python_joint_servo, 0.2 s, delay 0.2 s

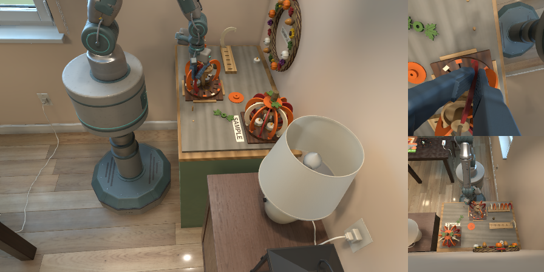R joints 1 20 134 2 26 -64, 409 -3 981, 0 2 -100, -87 50 1, 5. Torso joints 256. Base. Camera 321 -988 1755, 10 63 -77, 99 -8 6
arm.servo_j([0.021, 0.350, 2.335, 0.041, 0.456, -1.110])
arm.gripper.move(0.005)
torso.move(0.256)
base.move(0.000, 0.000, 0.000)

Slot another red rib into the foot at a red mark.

arm.servo_j([-0.011, 0.358, 2.319, -0.034, 0.482, -1.011])
arm.gripper.move(0.000)
